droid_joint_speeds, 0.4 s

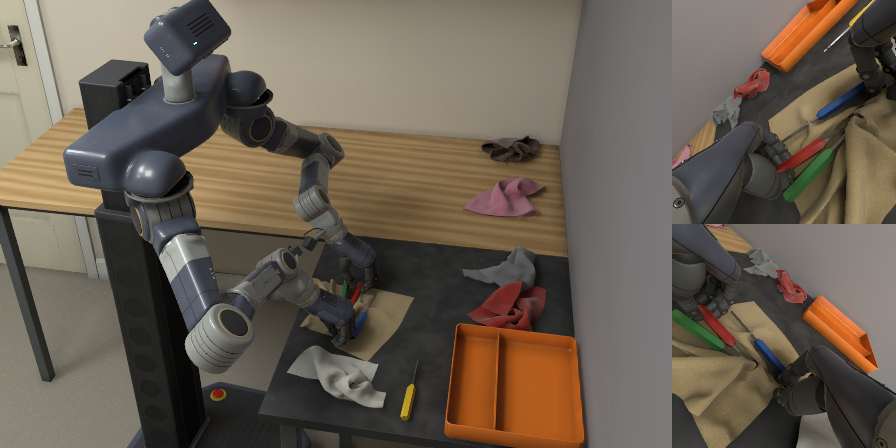R joints 42 69 -122 121 14 -65 89, 378 -56 16, 1 9 -100, 96 26 4, 0, tips 18 42 124, 22 56 127, 7 49 125, -12 47 121, -28 49 109. L joints 58 52 -118 124 8 -83 74, 376 122 17, 0 4 -100, -100 3 0, 11, tips 16 -36 123, 21 -62 125, 4 -63 126, -13 -57 122, -27 -58 109. Torso joints 536. Base. Camera 761 -1295 1129, -25 81 -54, 96 29 -1

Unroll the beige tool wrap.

[0.00, 0.00, 0.00, 0.00, 0.00, 0.00, 0.00, 1.00, 0.000, 0.000, 0.000, 0.000, 0.000, 0.000, 0.000, 0.000, 0.000, 0.000, 0.000, 0.000, 0.000, 0.000, 0.000, 0.15, 0.09, -0.05, 0.04, 0.05, 0.10, -0.04, 1.00, 0.000, 0.000, 0.000, 0.000, 0.000, 0.000, 0.000, 0.000, 0.000, 0.000, 0.000, 0.000, 0.000, 0.000, 0.000, 0.000, 0.000, 0.000, 0.000]
